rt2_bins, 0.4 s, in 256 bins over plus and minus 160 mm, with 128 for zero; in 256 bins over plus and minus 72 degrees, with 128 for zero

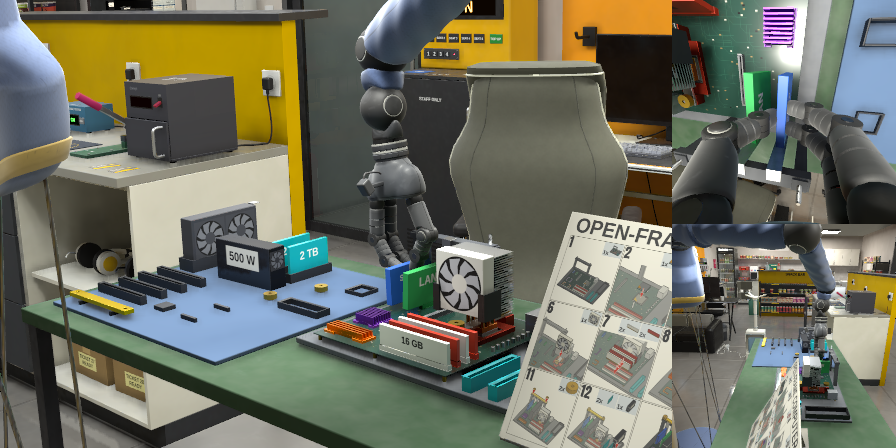R 662 -470 96, -8 -16 -98, 45 87 -18, 5, tips 0 -17 176, 15 10 175, -15 11 174. Base. Camera -961 -948 577, 91 34 -24, 34 -94 -4

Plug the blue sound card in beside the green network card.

0 129 129 136 128 128 128 255 128 128 128 128 128 128 128 128 128 128 128 128
